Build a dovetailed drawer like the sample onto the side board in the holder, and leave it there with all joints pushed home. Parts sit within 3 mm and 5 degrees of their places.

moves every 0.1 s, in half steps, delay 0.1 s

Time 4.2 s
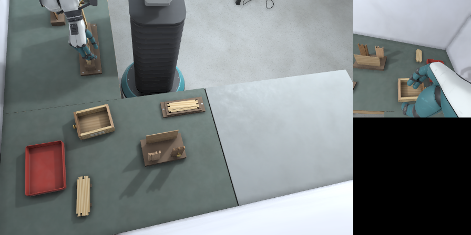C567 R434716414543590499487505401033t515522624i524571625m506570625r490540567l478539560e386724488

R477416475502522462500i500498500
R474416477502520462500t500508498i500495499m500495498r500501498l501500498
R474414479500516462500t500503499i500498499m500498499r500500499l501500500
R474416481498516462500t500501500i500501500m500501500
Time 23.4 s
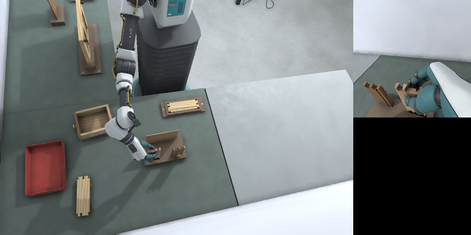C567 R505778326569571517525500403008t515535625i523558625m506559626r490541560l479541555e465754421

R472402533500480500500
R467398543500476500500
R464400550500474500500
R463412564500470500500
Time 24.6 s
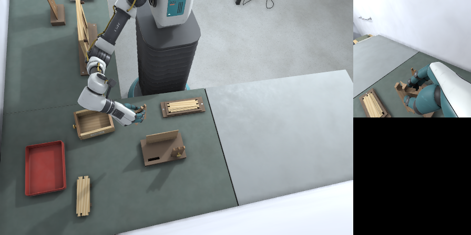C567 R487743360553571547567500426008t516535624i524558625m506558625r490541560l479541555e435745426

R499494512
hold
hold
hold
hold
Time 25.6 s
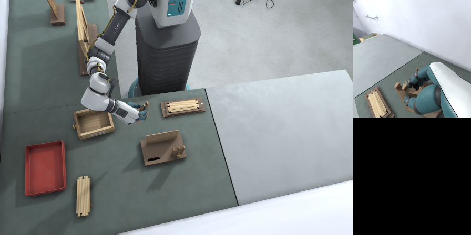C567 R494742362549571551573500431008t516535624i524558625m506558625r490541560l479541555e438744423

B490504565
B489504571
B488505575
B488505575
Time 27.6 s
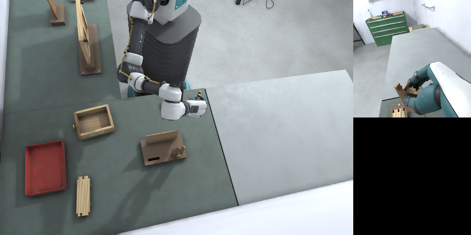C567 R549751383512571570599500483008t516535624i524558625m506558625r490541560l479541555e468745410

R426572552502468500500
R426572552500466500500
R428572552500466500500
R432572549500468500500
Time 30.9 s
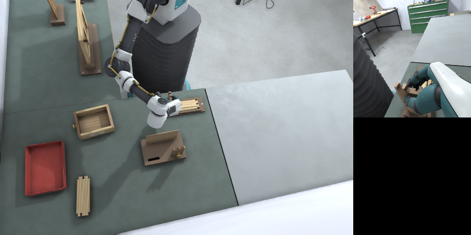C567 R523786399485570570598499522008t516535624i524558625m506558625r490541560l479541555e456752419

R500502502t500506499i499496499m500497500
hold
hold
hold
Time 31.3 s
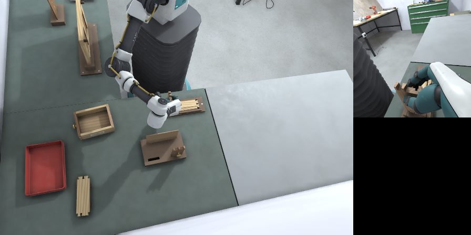C567 R523786399485570570598499522008t516534625i524558626m507558626r490541560l479541555e457752419

hold
R502496502
R502490502
R502486502
R500486504
R500490504
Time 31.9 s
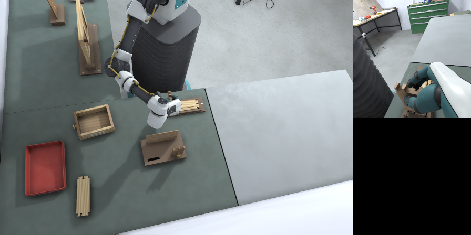C567 R523785399485570570598499522008t516534625i524557626m507558626r490541560l479541555e456751419

R500494502
hold
hold
hold
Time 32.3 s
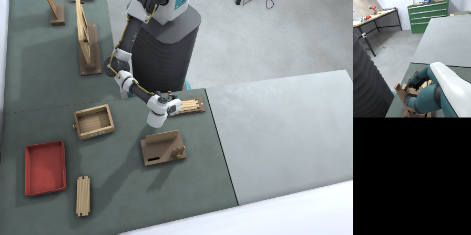C567 R523784399485570570598499522008t516534625i524557626m507558626r490541560l479541555e456751419

R502498502500500502500
R504500502498500504500
R504502502496502504500t499507498i500498499m499497498
R504502504496502504500
hold
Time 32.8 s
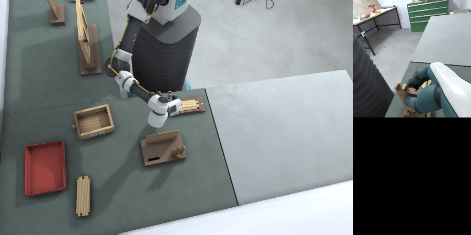C567 R523785399484570569598501521008t516534625i524558626m506558626r490541560l479541555e456751419

R502500502
R502500502
R502500502
hold
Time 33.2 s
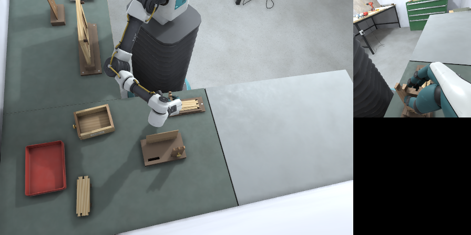C567 R523785399484571569598503521008t515535625i524558625m506558626r490541560l479541555e456752419

R500500502
hold
R500502502
hold
R502504502
hold
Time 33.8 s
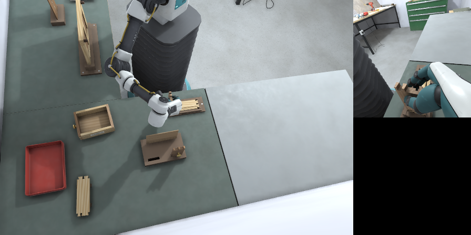C567 R523786399484571569598502521008t515535625i524558625m506558625r490541560l479541555e457752420

R500504504
hold
R500500502
hold
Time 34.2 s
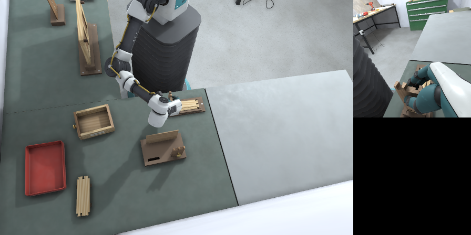C567 R523787399484571569598502521008t515535625i524558625m506558625r490541560l479541555e457752420

hold
Rt501506498i499497499
R500496502
R500492502
R500488502
R502486504
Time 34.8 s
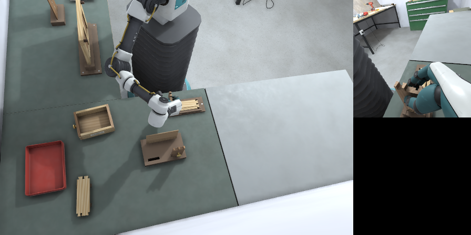C567 R523786399484571569598503521008t515535624i524558625m506558625r490541560l479541555e456752420

R502486504
hold
hold
hold
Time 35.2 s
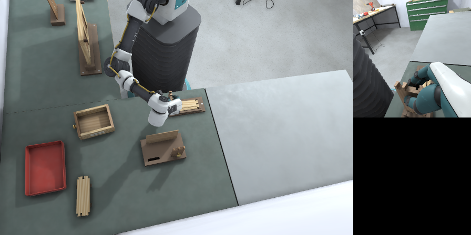C567 R523785399484571569598502521008t515535624i524558625m506558625r490541560l479541555e456751419

R500502502498500498500
R500506502498500496500
R500506504
R500504502
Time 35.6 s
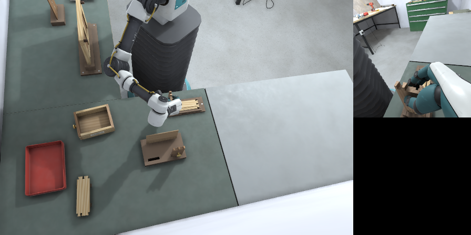C567 R523786399485572568598501521008t515535624i524558625m506558625r490541560l479541555e455751420

R502500502500498498500
R502500502
hold
hold
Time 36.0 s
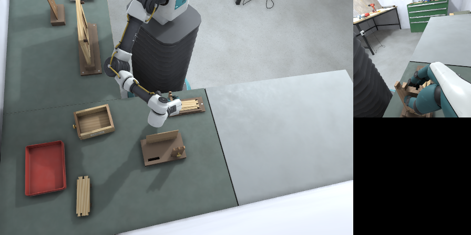C567 R523787399485572568598500521008t515535624i524558625m506558625r490541560l479541555e456752420

R500498502
R500500502
hold
R502500502
R502500502
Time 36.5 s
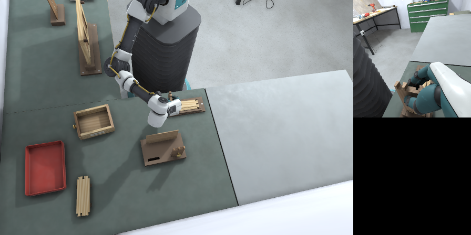C567 R523787399485572568598500521008t515535624i524558625m506558625r490541560l479541555e456752420

R500502502
hold
hold
hold
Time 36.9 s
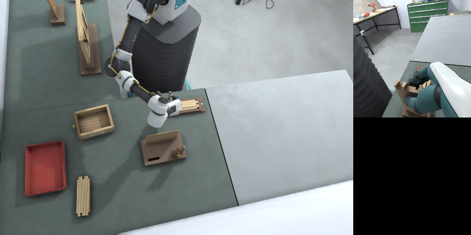C567 R523787399485572568598500522008t516535624i524558625m506558625r490541560l479541555e456752420

R502502502
R502506502
R502508502
R500508502
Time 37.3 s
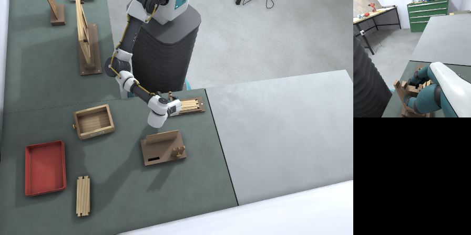C567 R523788399485572568598500521008t516535624i524558625m506558625r490541560l479541555e457753420

R500508502
R500508504
R502508504
R502506502500502500500
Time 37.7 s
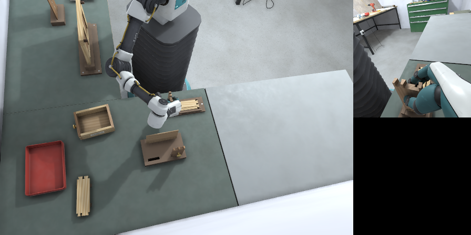C567 R523790399485572568598500521008t516535624i524558625m506558625r490541560l479541555e457754421

hold
R500498502
hold
Rt499506499
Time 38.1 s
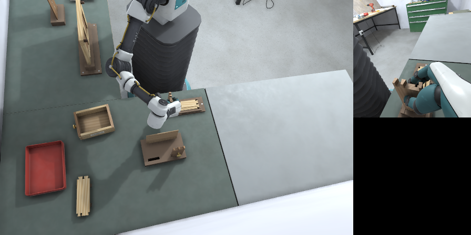C567 R523791400486571569598500521008t516535624i524558625m506558625r490541560l479541555e457754421

hold
R502498502
R502500502
R502504502498500502500
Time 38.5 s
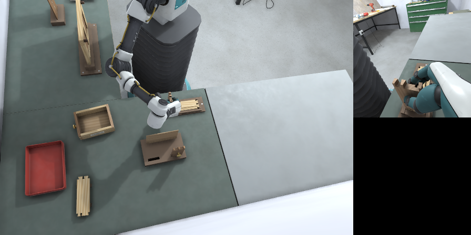C567 R523791400486571569598500521008t515535625i524558625m506558625r490541560l479541555e457754421

R502504502
R502504502
R500504502
R500504502
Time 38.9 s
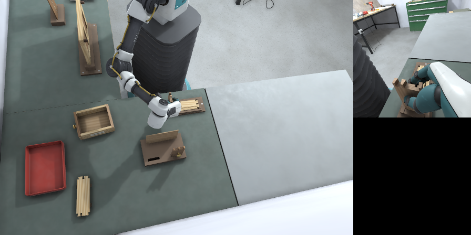C567 R524792400485572568598500521008t515535625i524558625m506558625r490541560l479541555e458755422

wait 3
R500498502
R500496502t499505499i500498500
Rt500502500i500499500m500499500
Rt500499500i500501500m500501500
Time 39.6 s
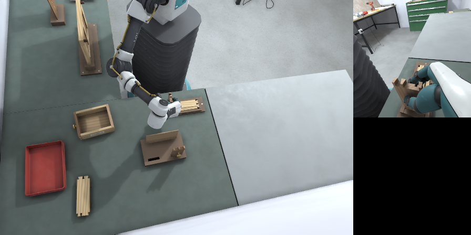C567 R523793399485572568598501521009t515534625i524558626m506558625r490541560l479541555e458755422

Rt500497500i500503500m500503500
Rt500495500i500506500m500505500
Rt500489499i500511500m500511500r500500502l500500502
R502496502500498500500t500492499i500509500m500509500l500498503
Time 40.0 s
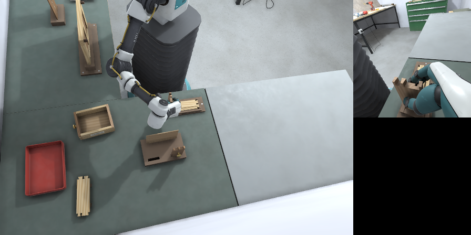C567 R523793399485572568598501521020t515529625i524564626m506564626r490541561l479541555e458755422

Ri500505500
Rt500499500m500501500r500500502l500499503
Rr500500502
Rr500500502
Rr500500502
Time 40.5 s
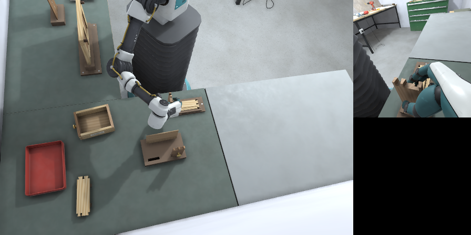C567 R524793399485572568598501521030t515524625i524569626m506569625r490541565l478539559e458755422

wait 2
R501480494
R504462484
R507444475
R508434469500502500500
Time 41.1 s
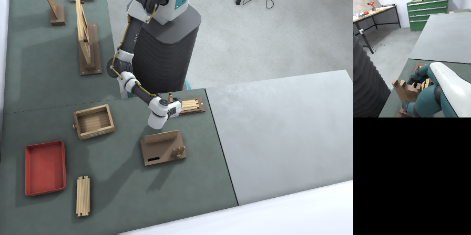C567 R524788397485572568598501521030t515524625i524569626m506569625r490541566l478539559e459753419

R506428460500508500500
R501430452502516500500
R498446447504526498500
R492462443504534496500
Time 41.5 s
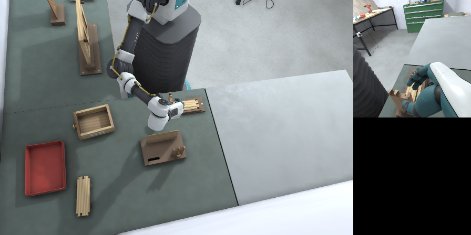C567 R525776389489571569599500515030t515524625i524569626m506569625r490541566l478539559e459746414

R490476443504540496500
R488478442504542496500
R488482444504542496500
R488482444504540498500
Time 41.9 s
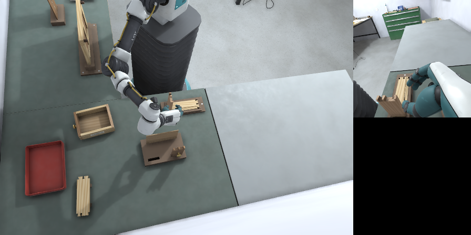C567 R524771379507569572600498492030t515524625i524569626m506569625r490541566l478539559e455741412

R490486445504540498500
R490488445504542496500
R490492447502542496500
R488494446502542496500
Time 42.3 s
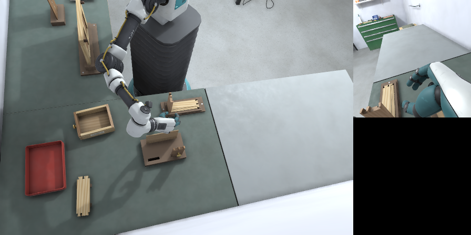C567 R523769367528567569594497465030t515524625i524569626m506569625r490541566l478539559e450735412

R490498447504542496500
R490502447504542496500
R492506447504542496500
R492506447504540498500
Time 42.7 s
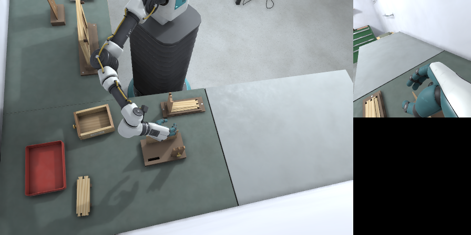C567 R521769354550564559578497438030t515524625i524569626m506569625r490541566l478539559e444731413

R492510447504540498500
R492514449504540496500
R492518449502542496500
R492518449502542496500
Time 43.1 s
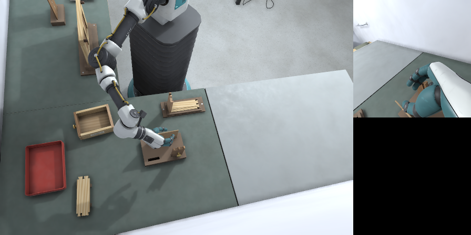C567 R520771344563561547561498421030t515524625i524569626m506569625r490541566l478539559e443731413

R492520449504540498500
R495522451504540498500
R503524458502536498500
R513524471502528498500
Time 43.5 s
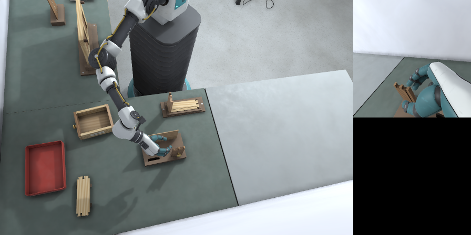C567 R519776332576559528535499406030t515524625i524569626m506569625r490541566l478539559e444735415

R522524486502518498500
R528520499
R522512504
hold
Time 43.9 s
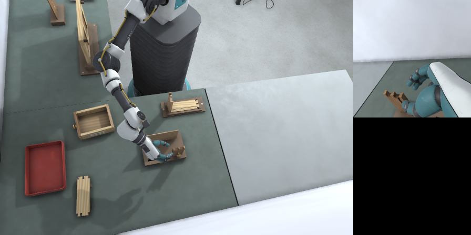C567 R523781328579557520525500403030t515524625i524569626m506569625r490541566l478539559e448741417

hold
hold
R511502505498502500500
R525510509
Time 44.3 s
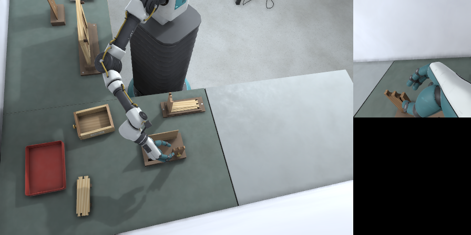C567 R524782328579558520524500403030t515524625i524569626m506569625r490541566l478539559e448742417

R535516512
R537518512
R535520510
R533520510
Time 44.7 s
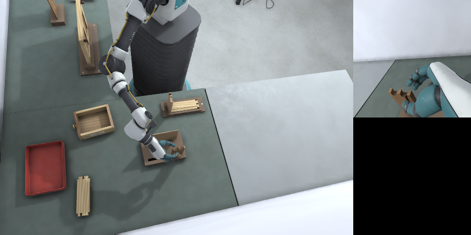C567 R530786330580557519524500403030t515524625i524569626m506569625r490541566l478539559e453748418

R529516509
R525514509
R515508508
hold
